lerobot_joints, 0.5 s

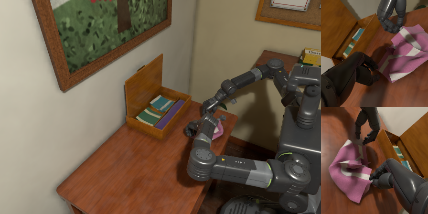R joints 119 62 -117 116 87 -40 11, 488 -203 41, 0 0 -100, 72 70 0, 0, tips 10 41 124, 23 45 124, 2 52 127, -12 45 120, -28 49 109. L joints 106 25 -102 107 63 -55 57, 500 -25 40, 0 -1 -100, -80 60 0, 17, tips 14 -31 125, 22 -63 127, 4 -63 126, -12 -60 122, -28 -63 110. Torso joints 184. Camera 237 894 982, 37 -69 -62, -88 -47 0
{"right_j1.pos": 118.6, "right_j2.pos": 61.7, "right_j3.pos": -117.2, "right_j4.pos": 115.5, "right_j5.pos": 87.4, "right_j6.pos": -40.2, "right_j7.pos": 10.5, "right_grip.pos": 0, "right_thumb_x.pos": 9.6, "right_thumb_y.pos": 40.8, "right_thumb_z.pos": 124.2, "right_index_x.pos": 23.0, "right_index_y.pos": 44.8, "right_index_z.pos": 123.8, "right_middle_x.pos": 2.4, "right_middle_y.pos": 51.6, "right_middle_z.pos": 127.3, "right_ring_x.pos": -11.5, "right_ring_y.pos": 44.8, "right_ring_z.pos": 120.5, "right_little_x.pos": -27.9, "right_little_y.pos": 49.3, "right_little_z.pos": 109.1, "left_j1.pos": 106.2, "left_j2.pos": 25.0, "left_j3.pos": -101.7, "left_j4.pos": 107.4, "left_j5.pos": 62.6, "left_j6.pos": -55.1, "left_j7.pos": 56.7, "left_grip.pos": 18, "left_thumb_x.pos": 14.1, "left_thumb_y.pos": -30.8, "left_thumb_z.pos": 124.6, "left_index_x.pos": 22.4, "left_index_y.pos": -63.2, "left_index_z.pos": 126.9, "left_middle_x.pos": 3.9, "left_middle_y.pos": -63.2, "left_middle_z.pos": 126.5, "left_ring_x.pos": -12.4, "left_ring_y.pos": -60.5, "left_ring_z.pos": 121.9, "left_little_x.pos": -28.1, "left_little_y.pos": -62.7, "left_little_z.pos": 109.6, "t1.pos": 183.5}

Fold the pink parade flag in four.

{"right_j1.pos": 118.9, "right_j2.pos": 61.8, "right_j3.pos": -117.1, "right_j4.pos": 115.6, "right_j5.pos": 87.5, "right_j6.pos": -40.5, "right_j7.pos": 10.5, "right_grip.pos": 0, "right_thumb_x.pos": 16.9, "right_thumb_y.pos": 62.1, "right_thumb_z.pos": 116.1, "right_index_x.pos": 19.7, "right_index_y.pos": 36.5, "right_index_z.pos": 119.9, "right_middle_x.pos": 4.8, "right_middle_y.pos": 41.9, "right_middle_z.pos": 122.7, "right_ring_x.pos": -11.5, "right_ring_y.pos": 44.7, "right_ring_z.pos": 120.4, "right_little_x.pos": -27.9, "right_little_y.pos": 50.0, "right_little_z.pos": 109.0, "left_j1.pos": 106.9, "left_j2.pos": 18.9, "left_j3.pos": -102.1, "left_j4.pos": 105.9, "left_j5.pos": 58.0, "left_j6.pos": -64.2, "left_j7.pos": 73.8, "left_grip.pos": 29, "left_thumb_x.pos": 15.3, "left_thumb_y.pos": -25.7, "left_thumb_z.pos": 124.5, "left_index_x.pos": 21.5, "left_index_y.pos": -68.7, "left_index_z.pos": 125.9, "left_middle_x.pos": 4.0, "left_middle_y.pos": -68.3, "left_middle_z.pos": 125.3, "left_ring_x.pos": -12.8, "left_ring_y.pos": -69.1, "left_ring_z.pos": 121.8, "left_little_x.pos": -27.3, "left_little_y.pos": -70.5, "left_little_z.pos": 109.4, "t1.pos": 182.2}
